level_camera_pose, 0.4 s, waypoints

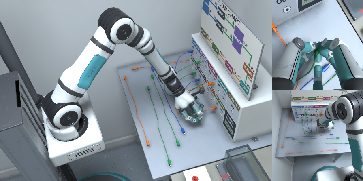R 169 1103 853, 50 76 -42, -85 33 -42, 7, tips 0 -12 144, 12 -4 144, 7 8 143, -6 10 143, -12 -4 144. Camera 1170, -7 72 69, 99 10 0
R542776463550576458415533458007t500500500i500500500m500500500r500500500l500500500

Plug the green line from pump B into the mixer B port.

R522773467558570459425527440005t500516488i477507482m485481482r512481484l523508482
